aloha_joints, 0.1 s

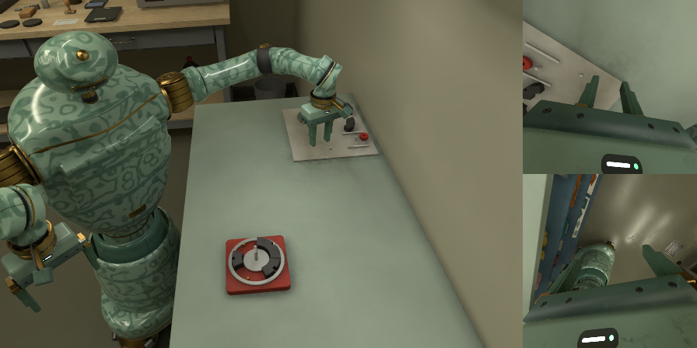R joints 129 62 -90 122 -115 126 -163, 434 -269 130, 0 0 -100, 0 -100 0, 110. L joints 120 75 -90 95 141 -128 45, 500 461 92, 1 0 -100, -37 -93 0, 38. Torso joints 181. Base. Camera 992 -273 748, -53 52 -67, 73 68 -4
[2.100, 1.307, -1.574, 1.664, 2.461, -2.242, 0.793, 0.35, 2.251, 1.088, -1.568, 2.137, -2.001, 2.206, -2.839, 1.00, 0.181, 0.000, 0.000, 0.000]

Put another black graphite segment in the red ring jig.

[2.084, 1.389, -1.545, 1.595, 2.453, -2.289, 0.634, 0.35, 2.251, 1.087, -1.569, 2.137, -2.002, 2.206, -2.839, 1.00, 0.181, 0.000, 0.000, 0.000]
